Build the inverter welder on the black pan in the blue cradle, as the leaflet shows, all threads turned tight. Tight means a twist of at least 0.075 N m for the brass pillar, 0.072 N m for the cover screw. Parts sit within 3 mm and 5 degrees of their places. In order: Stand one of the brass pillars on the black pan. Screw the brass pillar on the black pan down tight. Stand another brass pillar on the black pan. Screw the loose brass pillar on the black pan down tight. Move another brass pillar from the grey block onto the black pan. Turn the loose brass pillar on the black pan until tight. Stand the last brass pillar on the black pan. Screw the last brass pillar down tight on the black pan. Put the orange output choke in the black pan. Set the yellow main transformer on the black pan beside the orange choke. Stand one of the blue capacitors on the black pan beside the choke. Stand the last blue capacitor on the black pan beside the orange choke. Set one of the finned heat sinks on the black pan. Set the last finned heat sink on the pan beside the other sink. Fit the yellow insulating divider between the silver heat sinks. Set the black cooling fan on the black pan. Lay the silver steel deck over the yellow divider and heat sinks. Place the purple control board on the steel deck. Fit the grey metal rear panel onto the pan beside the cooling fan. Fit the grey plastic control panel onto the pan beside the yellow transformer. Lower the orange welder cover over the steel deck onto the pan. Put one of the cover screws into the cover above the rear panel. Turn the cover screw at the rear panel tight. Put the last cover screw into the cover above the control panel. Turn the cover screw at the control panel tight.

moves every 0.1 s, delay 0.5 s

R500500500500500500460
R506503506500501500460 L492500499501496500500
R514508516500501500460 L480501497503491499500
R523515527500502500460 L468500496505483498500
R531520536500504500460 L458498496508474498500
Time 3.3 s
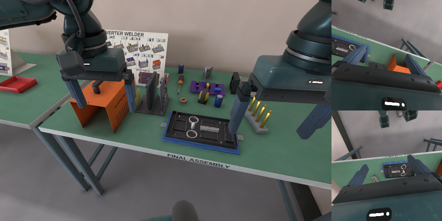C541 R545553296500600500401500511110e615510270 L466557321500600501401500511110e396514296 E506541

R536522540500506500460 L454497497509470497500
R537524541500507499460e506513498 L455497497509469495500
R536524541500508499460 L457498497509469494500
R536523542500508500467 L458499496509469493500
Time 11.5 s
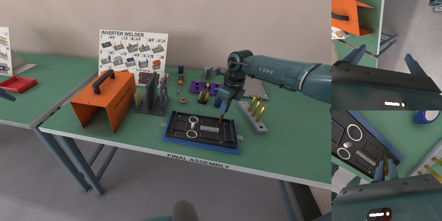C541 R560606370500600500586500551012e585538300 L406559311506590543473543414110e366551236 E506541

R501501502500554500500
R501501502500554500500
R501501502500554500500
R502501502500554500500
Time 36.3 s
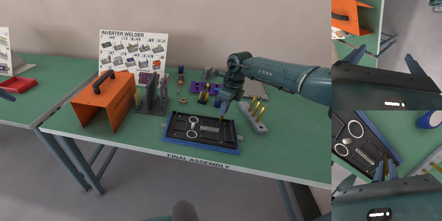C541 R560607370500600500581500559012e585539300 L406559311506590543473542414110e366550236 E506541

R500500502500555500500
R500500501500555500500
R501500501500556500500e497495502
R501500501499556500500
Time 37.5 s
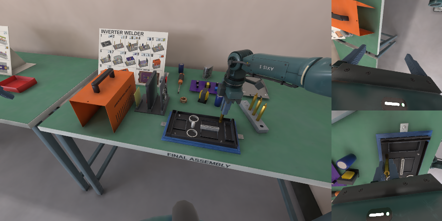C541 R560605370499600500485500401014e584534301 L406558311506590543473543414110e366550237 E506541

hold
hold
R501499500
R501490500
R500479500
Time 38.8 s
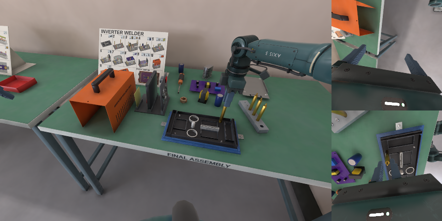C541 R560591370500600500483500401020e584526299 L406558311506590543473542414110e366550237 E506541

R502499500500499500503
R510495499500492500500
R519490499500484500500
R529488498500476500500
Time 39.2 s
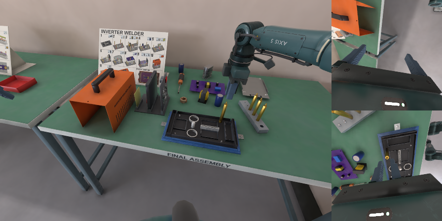C541 R560586370500600500483500401020e584525299 L406558311506590543473542414110e366550237 E506541

R535488498500470500500
R537492499500467500500
R537497499500466500500
R536503500500466500500
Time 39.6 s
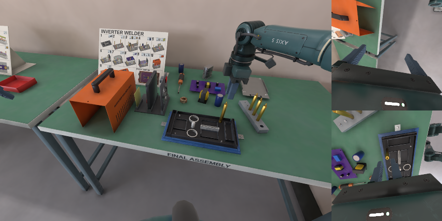C541 R563584370500600500491500400023e586524298 L406558311506590543473542414110e366550237 E506541

R536507501500466500500
R535512502500467500500
R533516502500469500500
R527515503500475499500
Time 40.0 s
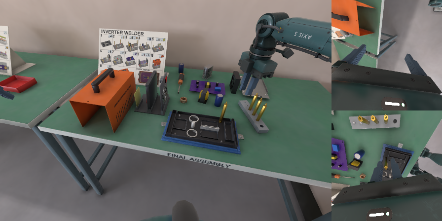C541 R578580369500600500536500407023e593524295 L406558311506590543473542414110e366550237 E506541

R519512503500482499500
R509507502500491500500
R503502501
hold
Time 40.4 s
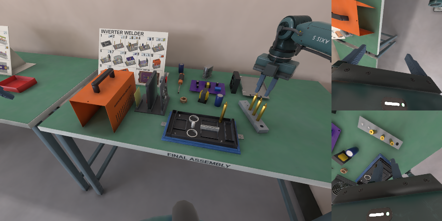C541 R594584369500600500576500435023e595529295 L406558311506590543473542414110e366550237 E506541

hold
R499509500501500500500
R499518500
R500524500501500500500
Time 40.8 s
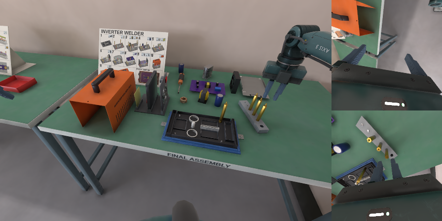C541 R601588370500600499589500454023e594532296 L406558311506590543473542414110e366550237 E506541

R500526501
R500527500
R500527500
R500522500
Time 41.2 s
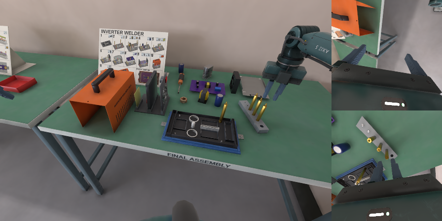C541 R600591370500600500589500454023e595533295 L406558311506590543473542414110e366550237 E506541

R500515501
R500508500
R500503500
hold
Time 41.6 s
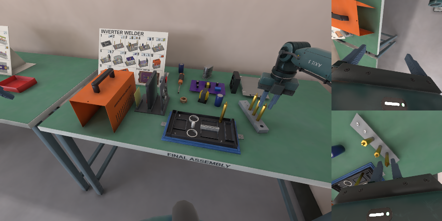C541 R600602370500600501589500454023e595539295 L406558311506590543473542414110e366550237 E506541

R500500500500500500477
hold
hold
hold
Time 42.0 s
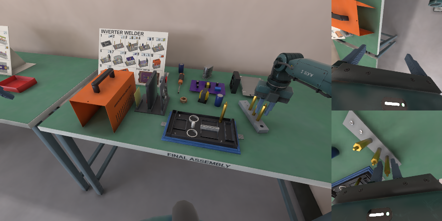C541 R600608370500600501589500454023e594541296 L406558311506590543473542414110e366550237 E506541

hold
hold
hold
hold
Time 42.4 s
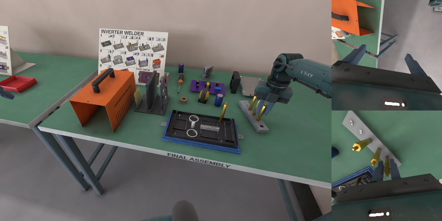C541 R600608370500600501589500454012e594541296 L406558311506590543473542414110e366550237 E506541

R500490500
R500481500
R500477500
R500480500
R500489500
hold
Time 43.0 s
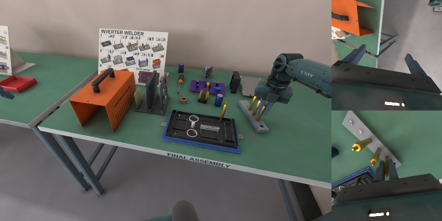C541 R600608370500600501589500454012e594541296 L406558311506590543473542414110e366550237 E506541

hold
hold
hold
R499490500
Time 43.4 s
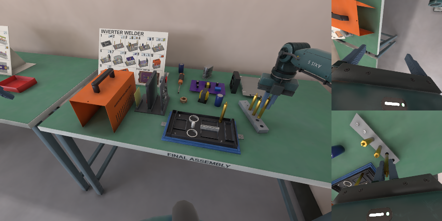C541 R601599370500600501589500454012e595537295 L406558311506590543473542414110e366550237 E506541

R497481499500499500500
R494480495500490500500
R489484492500480500500
R484486489500472500500e513486490
R479486486500467500500e513485490
R477487485499465500500
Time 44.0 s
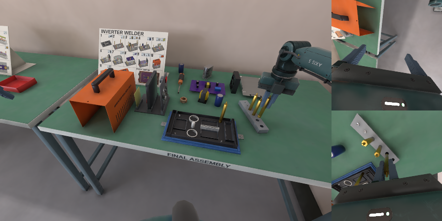C541 R600596370500600501589500454012e596535295 L406558311506590542473542414110e366550237 E506541

R478489485499466500500
R478490485500466500500
R478492485500465500500
R477494486499465500500
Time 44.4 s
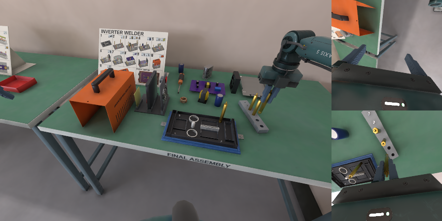C541 R594589367500600501599500486012e601529290 L406558311506590542473542414110e366550237 E506541

R478495487499465500500
R479496487500466500500
R480498487500466500500
R480500488499466500500
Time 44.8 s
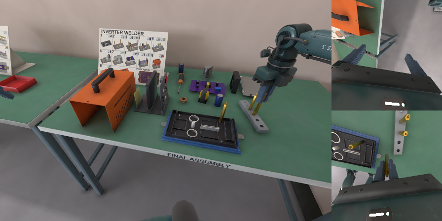C541 R584585360500600501593499537012e605526287 L406558311506590542473542414110e366550237 E506541

R481502489499465500500e500498499
R482502489500465500500e500498500
R483503490500466501500e500500500
R484505491499466501500
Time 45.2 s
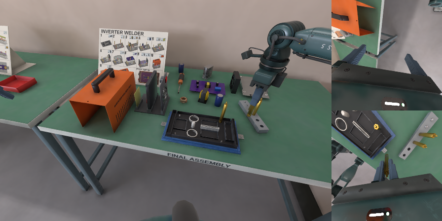C541 R575583354500600501561499579012e606525286 L406558311506590543473542414110e366550237 E506541

R484507491499465500500
R485508492500465500500
R487509493500466500500
R488510493499466500500
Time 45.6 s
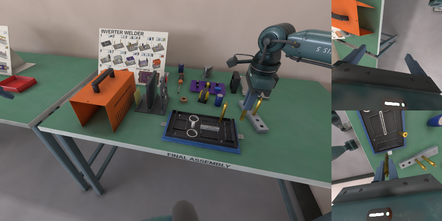C541 R566584349500600501512499599012e606525286 L406558311506590543473542414110e366550237 E506541

R488511494499465500500
R490512496500465500500
R491514496500465501500
R494514497500468501500e499506502
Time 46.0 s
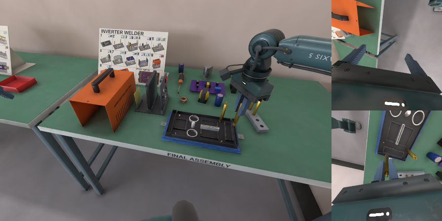C541 R560586346500600500466500594012e606526286 L406558311506590543473542414110e366550237 E506541

R496514499500471500500e498503502
R498513499500480500500e498504502
R499511500500489500500
R500507500
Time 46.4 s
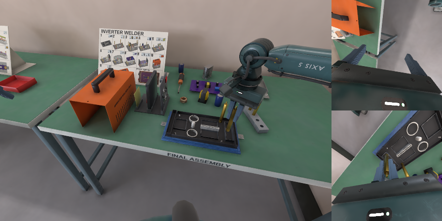C541 R555591343500600499424501564012e605530288 L406558311506590543473542414110e366550237 E506541

R500502500500499500500
hold
hold
R501504499 Le500496495
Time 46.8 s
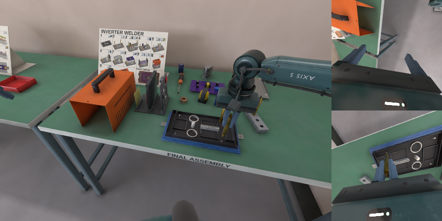C541 R553598342500600499403500526012e604532289 L406558311506590542473542414110e366550237 E506541

R501509499
R501510499
R500508500
R500507500
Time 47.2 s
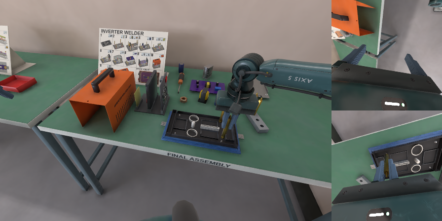C541 R553599342500600499403500524012e604533289 L406557311506590543473542414110e366550237 E506541

R500507500
R500505500
hold
hold
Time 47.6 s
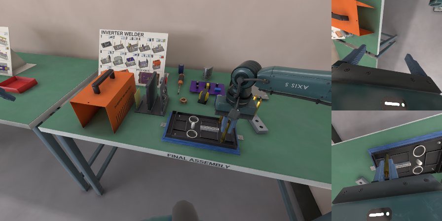C541 R554604342500600499403500524012e604535289 L406559311506590543473542414110e366550236 E506541

R501502500500522500506
R501501501500545500500
R501501501500553499500
R501501500500554499500e498495501
R501501500500554499500
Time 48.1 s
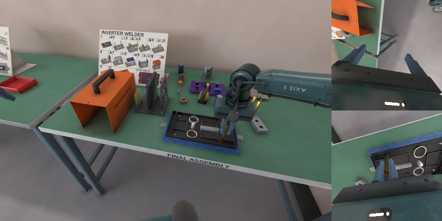C541 R553606342500600499403500524012e604536289 L406559311506590543473543414110e366550236 E506541

R501501500499554499500
R501501500499554499500
R501501500499554499500
R501501500499554499500
